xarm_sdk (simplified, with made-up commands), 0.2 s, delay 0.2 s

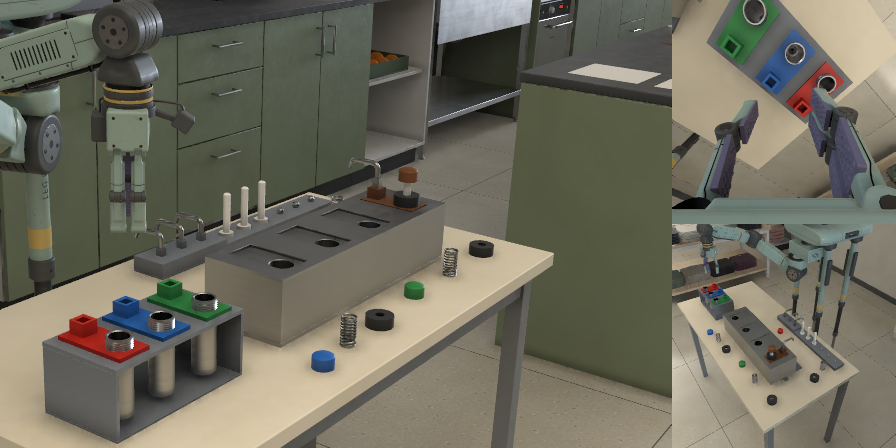R 710 -240 272, -1 1 -100, 66 -75 -1, 54. Base. Camera 1713 -1282 753, -51 80 -32, 83 56 5
arm.set_servo_cartesian([710.2, -240.3, 272.4, -179.3, 0.2, 41.4])
arm.set_gripper_position(381)
base.move(0.0, 0.0, 0.0)

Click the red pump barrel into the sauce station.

arm.set_servo_cartesian([748.6, -301.3, 224.5, -180.2, 0.0, 12.1])
